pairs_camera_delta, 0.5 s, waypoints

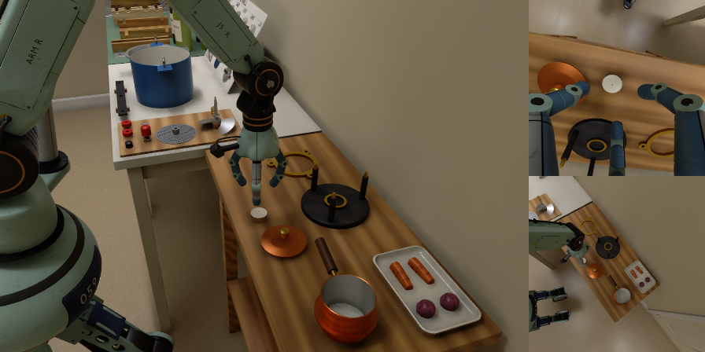R -15 22 919, -1 82 57, 3 -57 82, 66, tips 0 -46 146, 33 19 145, -33 19 145. Camera 626, 1 -82 -57

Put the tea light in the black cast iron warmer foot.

position x=+1 y=+33 z=+14 rotation rx=+0.1 ry=-0.6 rz=-0.7 grip=+10 thumb thumb_x=+0 thumb_y=+1 thumb_z=+0 index index_x=+7 index_y=+4 index_z=+1 middle middle_x=-7 middle_y=+4 middle_z=+1
